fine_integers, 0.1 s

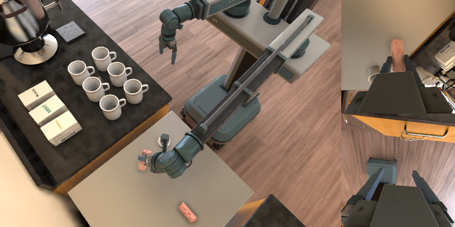R 462 -236 935, 0 0 -100, 0 -100 0, 80. L 892 115 967, 8 -50 -86, 73 -56 39, 34. Camera 1020 339 1856, -34 -31 -89, -74 67 5
46214,-23591,93479,-31413,1,33,8000,89202,11464,96713,23920,10720,-1845,3367

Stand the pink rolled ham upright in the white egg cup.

46210,-23602,93466,-31415,1,16,8000,87517,11443,97763,22778,11753,-3624,3159
